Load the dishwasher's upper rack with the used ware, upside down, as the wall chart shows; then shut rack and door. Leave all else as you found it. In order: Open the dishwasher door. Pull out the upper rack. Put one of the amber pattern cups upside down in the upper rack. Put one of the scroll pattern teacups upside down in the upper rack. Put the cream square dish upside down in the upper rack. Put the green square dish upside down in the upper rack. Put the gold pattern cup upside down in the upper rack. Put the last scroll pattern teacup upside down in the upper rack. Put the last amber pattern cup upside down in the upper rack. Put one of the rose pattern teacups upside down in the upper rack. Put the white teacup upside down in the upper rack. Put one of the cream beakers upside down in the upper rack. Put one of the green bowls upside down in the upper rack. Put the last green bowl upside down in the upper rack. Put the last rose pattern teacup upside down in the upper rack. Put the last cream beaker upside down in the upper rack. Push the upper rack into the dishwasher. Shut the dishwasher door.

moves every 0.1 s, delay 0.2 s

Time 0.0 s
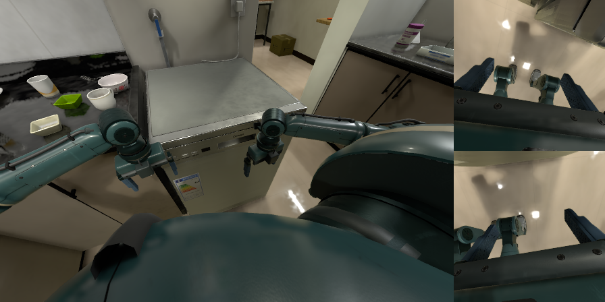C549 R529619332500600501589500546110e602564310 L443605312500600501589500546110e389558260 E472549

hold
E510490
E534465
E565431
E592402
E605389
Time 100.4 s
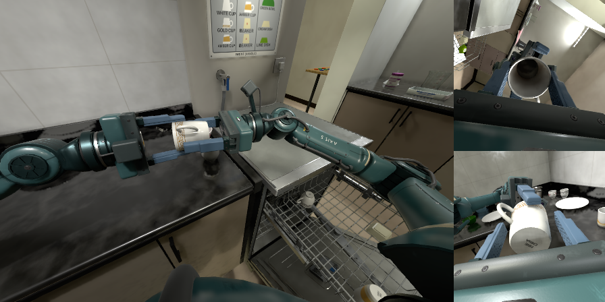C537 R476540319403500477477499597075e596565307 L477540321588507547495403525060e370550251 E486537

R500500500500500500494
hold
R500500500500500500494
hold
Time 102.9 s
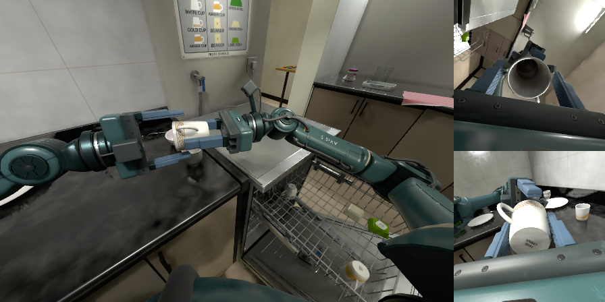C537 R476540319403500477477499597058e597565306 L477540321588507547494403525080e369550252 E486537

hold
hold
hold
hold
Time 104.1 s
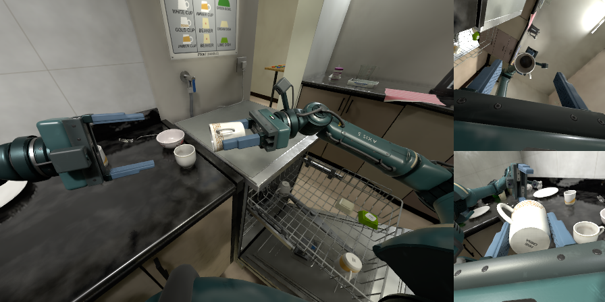C537 R500544320403514479479502598058e616556290 L454541313584517551500405530086e364549225 E486537

R554525494501502481500 L445508495490491514500
R553528493501502480500 L445508495490491514500
R552530493500501480500 L445509495490491514500
R551534494500501480500 L445508495490490514500
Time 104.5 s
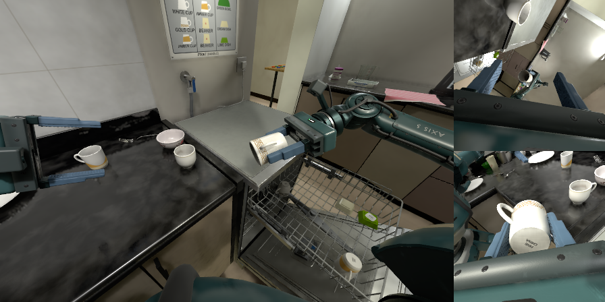C537 R523553318410540483484506599058e626543273 L431544311572539557514411544086e364542212 E486537

R550536494501502481500 L445508495490490513500
R548538494501502481500 L445509495490491513500
R546540494500502481500 L444509495490491514500
R544543495500502480500 L445509495490491514500
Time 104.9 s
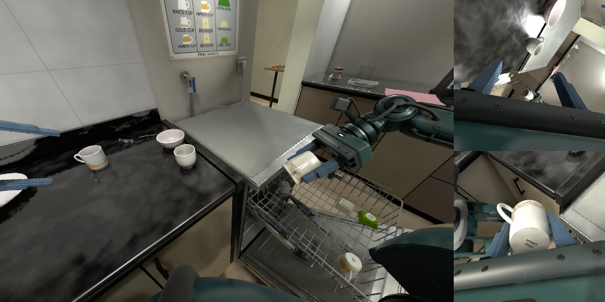C537 R545567316424563486489509599058e628531260 L408548309554560559523422559086e364540207 E486537

R542544495501501480500 L445508495490491514500
R540546495501501481500 L445508495490491514500
R538547496500502481500 L445509495491491514500
R536548497500502481500e499498504 L445508495491490514500
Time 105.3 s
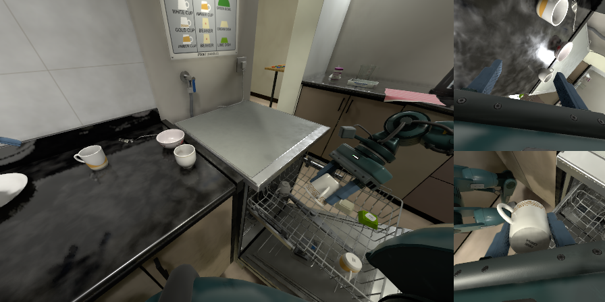C537 R563586313444582488494511599058e628525255 L384551307532577554528437572086e364540209 E486537

R533550497501502481500e500504507 L445508494490490514500
R530551498501502481500 L445508494490491514500
R527552498501502481500 L444508494490491514500e498502516
R524553498501502483500 L444508495490491514500e498502517
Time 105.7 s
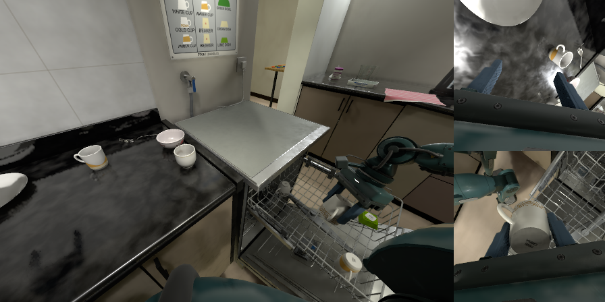C537 R578607312468594489501512599058e628526258 L360554304509588546528454584086e364542214 E486537

R520554499501501488500 L445508495490491515500e498502518
R516554499500501494500 L445508495490491515500e499502519
R511551499500500497500 L445508495490491515500e500501520
R507547500 L445508495490491515500
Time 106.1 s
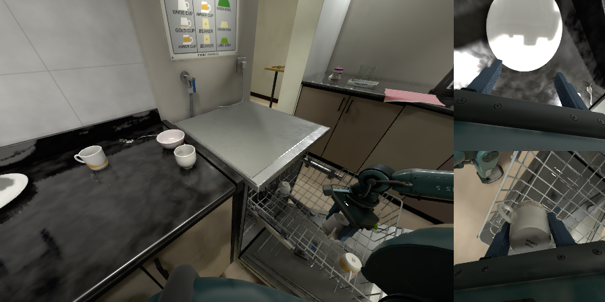C537 R587631311488599490505511599058e628535265 L336558301485594532523472593086e363542222 E486537

R504538500 L444508494490491515500
R502528499 L445508494491492514500
R501514500 L445509495492493513500
R500504500 L447510496493494512500
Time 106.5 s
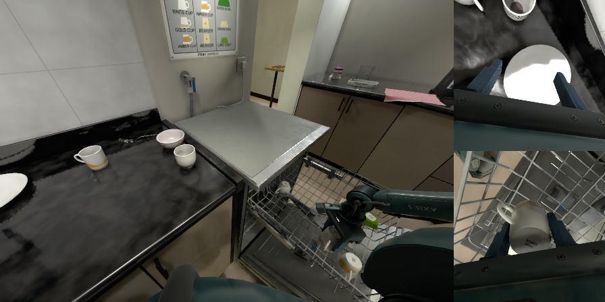C537 R590649311490599490505510599058e627546269 L313561298463592515514490598086e364542231 E486537

L456511498495496508500
L469511500497498505500
L483507501
hold
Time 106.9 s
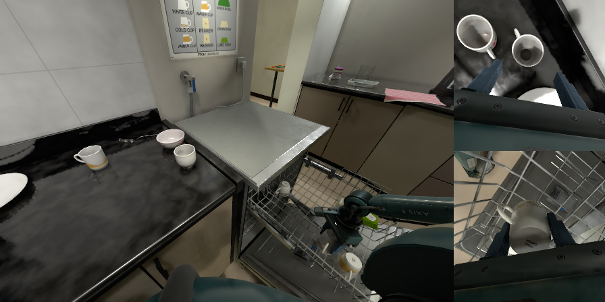C537 R590651311490599490505510599058e627546270 L293566296452587503506500600086e366542242 E486537

hold
hold
hold
hold
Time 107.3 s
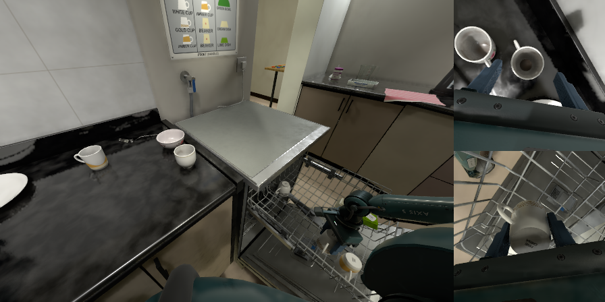C537 R590651311490599490505510599058e627546270 L290567297450587503506500600086e366542243 E486537

R500510500 L495510500
R500520500 L491521499
R499523499 L488526499
R500519500 L488523499
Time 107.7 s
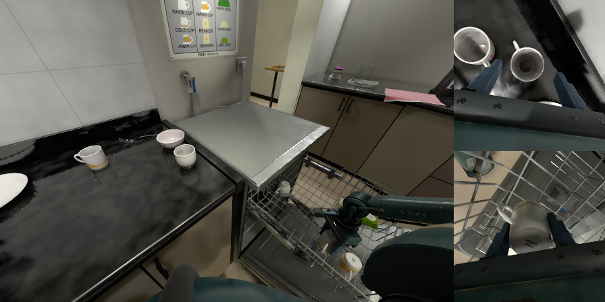C537 R590656311489599490505510599058e626549271 L288571296450586503506500600086e367543243 E486537

R501515500 L490518500
R500510500 L493513501
R500505500 L496507500
hold
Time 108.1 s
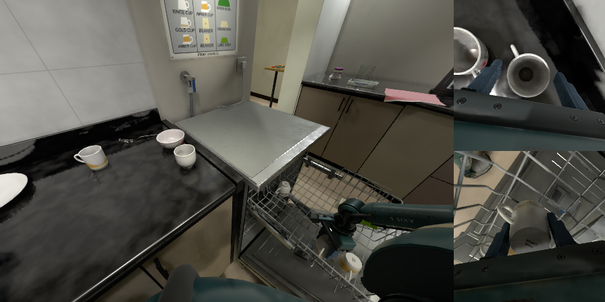C537 R590662311490599490505510599058e625554272 L284579297450586503506500600086e368544247 E486537

hold
R500501500500500500514 L500499501500500500494
hold
L501499501500500500494
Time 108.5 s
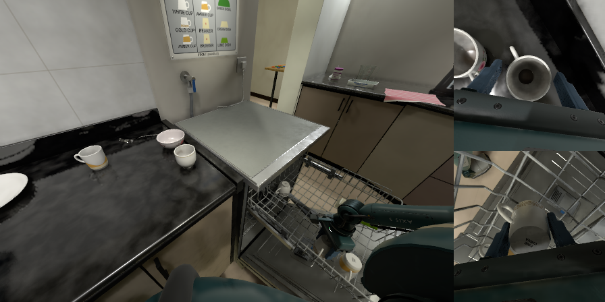C537 R590662311490599491505510599061e625554272 L283580296450586503506500600086e368544247 E486537

L500500500500500500494
R500500500
L500500500500500500494
hold
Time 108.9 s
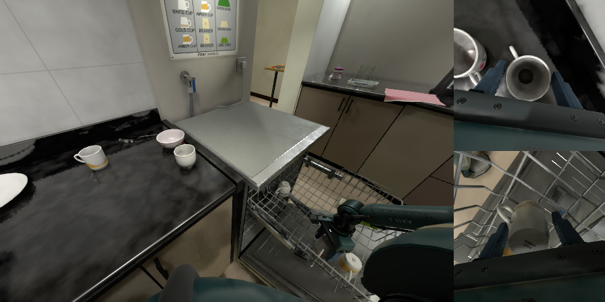C537 R590663311490599491505510599072e625555272 L283580296450586503506500600074e368544248 E486537

L500500500500500500494
L500500500
L500500500500500500494
hold
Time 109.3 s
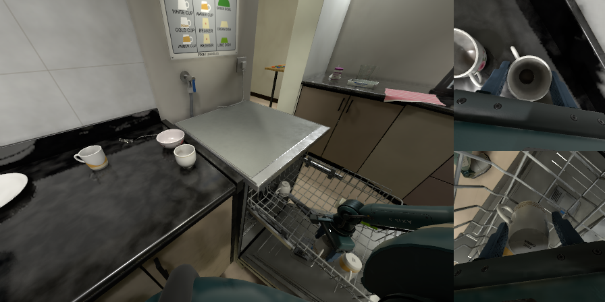C537 R590663311490599491505510599072e625555272 L283580296450586503506500600064e368544247 E486537

L500500500500500500494
R500499500 L500498500
R501492501 L500490500
R502484502 L502480501
R503475503 L510470502501500499500
R503467503 L520465503502501498500
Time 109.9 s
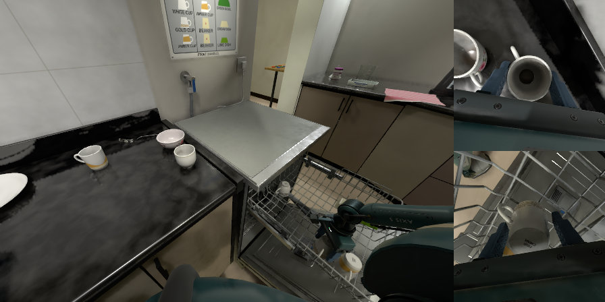C537 R590660312490599491505510599072e625552271 L284577296450587503506500600063e368542248 E486537

R501460503 L535470504504502495500
R499456501500500501500 L547478505506503492500
R496454501499500503500e502482492 L554484506507505489500e493500469
R493454500499500505514e501473488 L556486506508506487500e494499472
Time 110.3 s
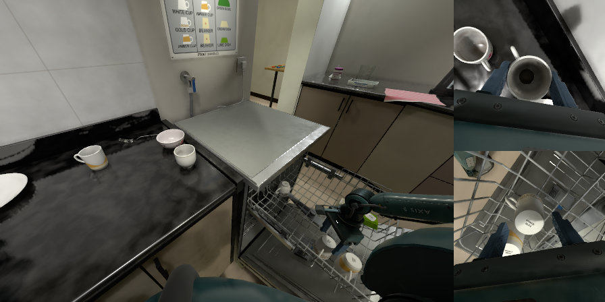C537 R591646313490599491505510599072e627541268 L295564298454589508508496600063e365542239 E486537

R488454500498501509500e501472487 L557488506508505487500e497500476
R486455498497500512500e500476487 L557490507508505487500
R483455501497500515500 L558491508508505487500
R481455500497501516500 L559491508509506487500
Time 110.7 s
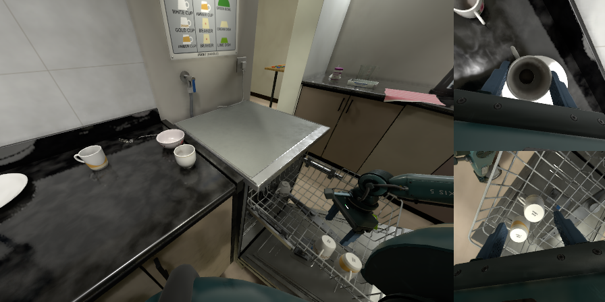C537 R587626312481597489505512599085e628530262 L318558300470593521514482597063e364542228 E486537

R479456500497501515500 L558492507509506487500
R477457500497500515500 L558492507509506487500
R475458501497500515500 L559492508509505486500
R474458502497501515500 L559492508508505486500
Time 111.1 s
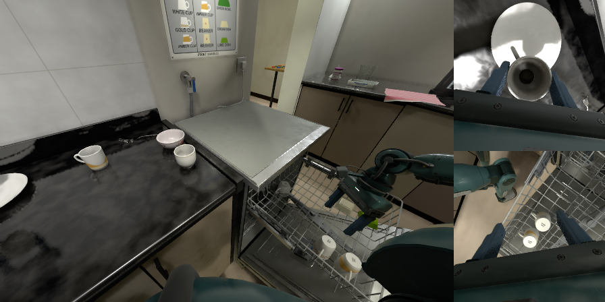C537 R579607312460591485502517599086e628525257 L343555303489593534518468593063e363542221 E486537

R473459502497501515500 L559493508508506487500
R471460502497500515500 L559493508509506487500
R469462502497500516500 L559493507509505487500
R467463502497500516500 L559492507509505487500
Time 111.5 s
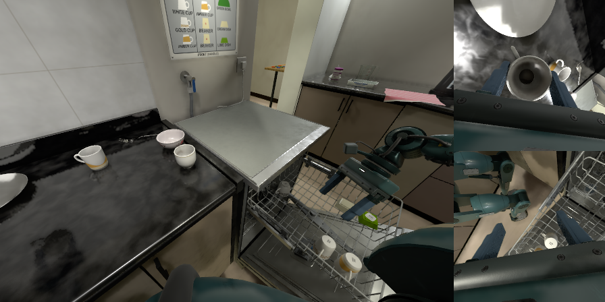C537 R568589313441579482499521598086e628525256 L367552306509589545518454587063e363542217 E486537

R466464503497501515500 L559492508509506487500
R465465503497501515500 L558493508509506486500
R463466504498500515500 L558493508509506486500
R462468505498500515500 L558493508509505487500e499500502
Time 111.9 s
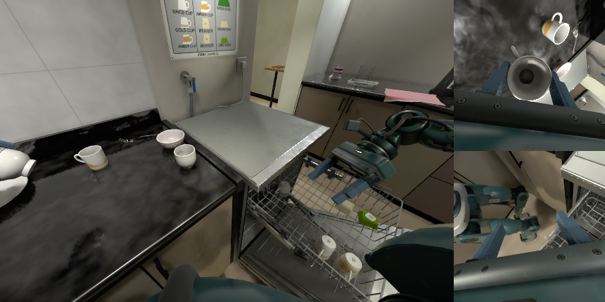C537 R554573314425563479494524597086e628529259 L392549309528579555515440579063e364542215 E486537

R461470505497501515500e498522519 L559493508509505487500e500501506
R460472505497501515500 L559493507509506487500e499503510
R459474505497500515500 L558493507509506487500
R458475506497501515500 L558493508509505487500
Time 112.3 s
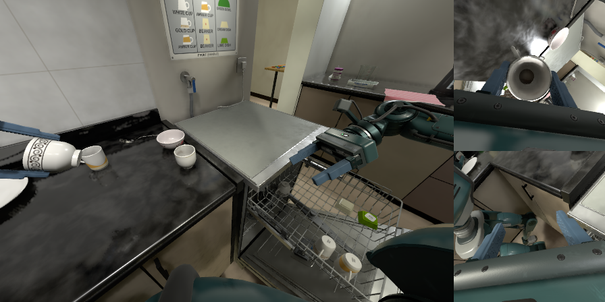C537 R538559316414545478489526596086e627538267 L417546312546565561509429570063e363543218 E486537

R457477507497501515500 L558493508509505487500
R457479507498501515500 L558493508509506487500
R456482508498501515500 L557494509508506487500
R456484508497501515500 L557495509508505487500
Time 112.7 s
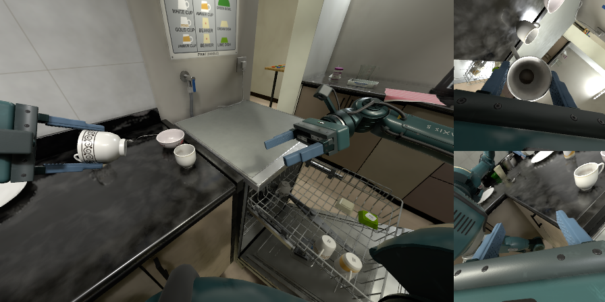C537 R520548318406524476483527595086e623549280 L441543315561547564501420559063e364547229 E486537

R457487508497501513500 L556496509508504489500
R459490508498501510500 L554497510506504491500
R467493507500501506500 L544499510504503494500
R476496505500500503500 L532501510
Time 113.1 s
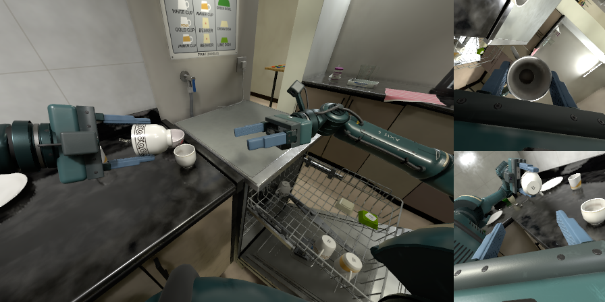C537 R501541321403504476478527594086e612560293 L465541318572530563491414550063e369555248 E486537

R487499503 L518500506
R495501502
R500501500500501500500
hold
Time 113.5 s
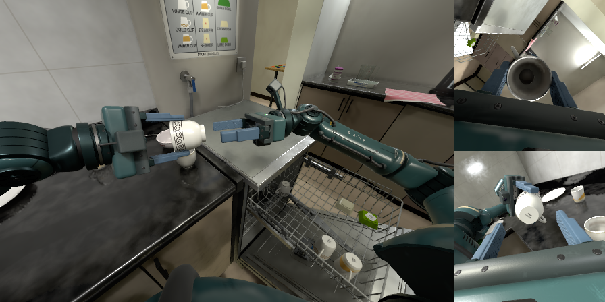C537 R492540323403500476477526594086e607562298 L477541321574526562489413549063e374558257 E486537

hold
R500500501
hold
R496499498
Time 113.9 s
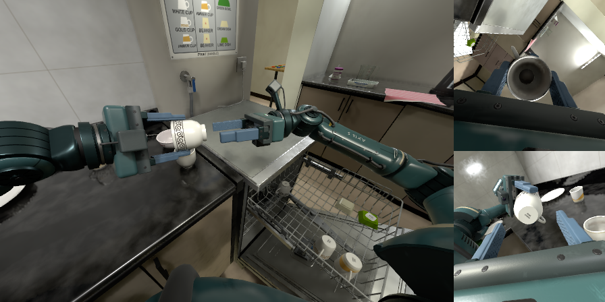C537 R492540323403500477477526594086e608562298 L477541321574525562489413549063e374558257 E486537

R488499495499500500500
R480498493498501500500
R473499491498501499500
R472499491498501499500 L500500500
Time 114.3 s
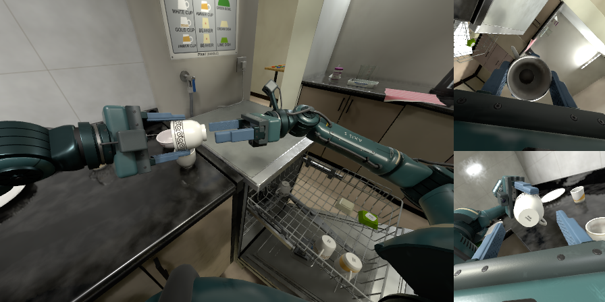C537 R488540321403499477478527594086e605562301 L476541321574526562489413549063e374558257 E486537

R475499493
R480499495
R485500496
R491500498
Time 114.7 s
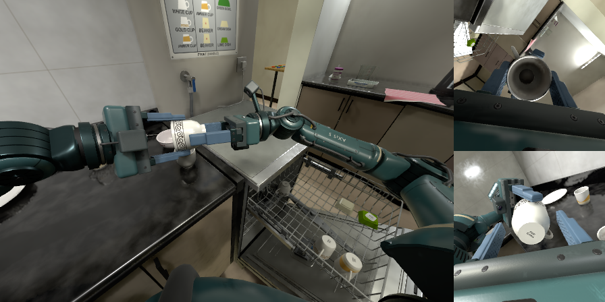C537 R477539318403500478479529593086e599561307 L476541321574526562489413549063e374558257 E486537

R496500499
hold
hold
R500500500500500500494
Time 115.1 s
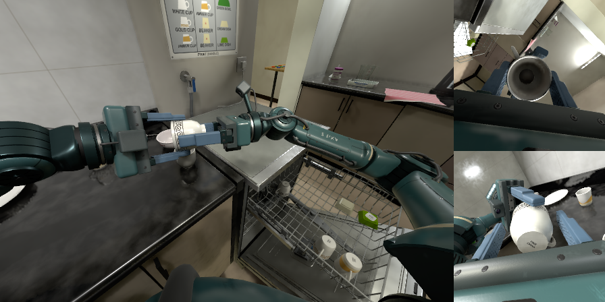C537 R474539318402500478479529593086e597561308 L476541321574526562489413549063e374558257 E486537

hold
R500500500500500500494
hold
R500500500500500500494
hold
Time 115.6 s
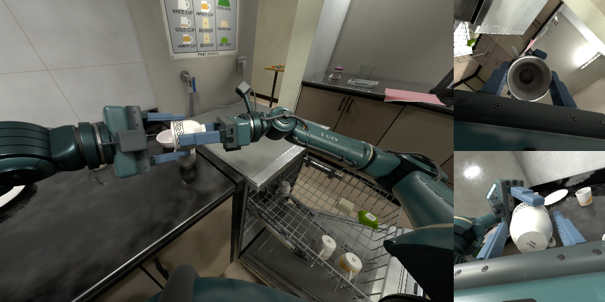C537 R474539318402500478479529593075e597561308 L476541321574526562489413549063e374558257 E486537

R500500500500500500494
hold
R500500499500500500494
hold
